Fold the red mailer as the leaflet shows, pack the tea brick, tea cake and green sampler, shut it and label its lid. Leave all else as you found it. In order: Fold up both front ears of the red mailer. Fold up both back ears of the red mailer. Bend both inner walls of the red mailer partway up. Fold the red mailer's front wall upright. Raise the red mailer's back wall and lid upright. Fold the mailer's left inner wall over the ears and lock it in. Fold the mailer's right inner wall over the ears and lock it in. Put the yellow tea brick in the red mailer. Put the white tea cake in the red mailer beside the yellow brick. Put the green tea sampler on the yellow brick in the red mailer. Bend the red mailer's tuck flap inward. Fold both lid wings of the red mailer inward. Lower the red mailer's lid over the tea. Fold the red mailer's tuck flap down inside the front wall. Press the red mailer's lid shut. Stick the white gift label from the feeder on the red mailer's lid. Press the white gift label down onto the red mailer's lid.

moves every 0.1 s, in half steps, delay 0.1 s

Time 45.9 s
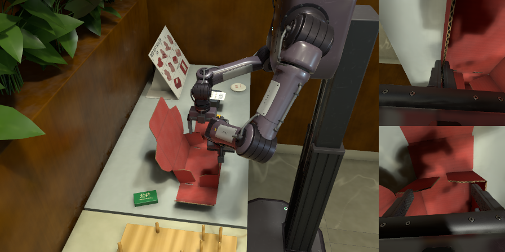C537 R510734545506600499597494475107e580659579 L526743520508591541401500517003e538646426

R527512493500508498500
R516512498500504500500
R508516500500500502500
R504518501500500502500
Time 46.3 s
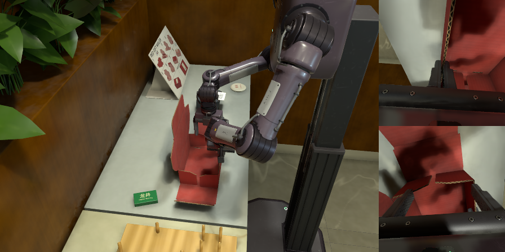C537 R515736544504600500595496470107e583659582 L526743520507591541401500517003e537646426

R502516501498500500500
hold
hold
L498500500500500500500
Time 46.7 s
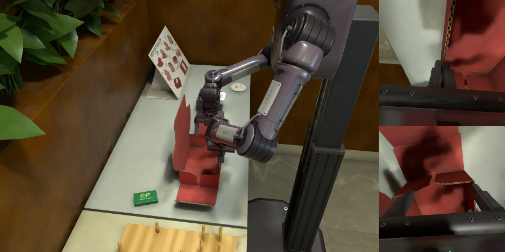C537 R515736544502600500596498470107e583659584 L526743520507591541401500517003e537646426

hold
R502514501
hold
L499500502500500500521
